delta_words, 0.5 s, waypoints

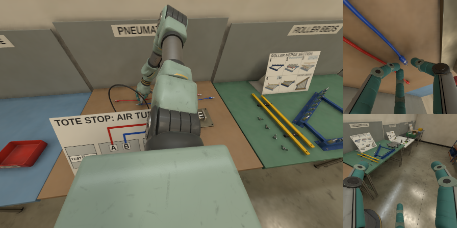R 327 131 -413, 79 35 50, 36 40 -84, 142, tips 0 -82 147, 71 41 147, -71 41 147. L -219 542 600, -41 91 -1, 10 3 -99, 19, tips 0 36 146, 7 -4 147, -7 -4 147. Base. Head 85 49. Camera 579, 0 76 65, 100 0 0

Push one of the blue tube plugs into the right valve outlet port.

R away 1 L down 21 tipaway 0 close 1t500501499i499500500m501500500 B500500500
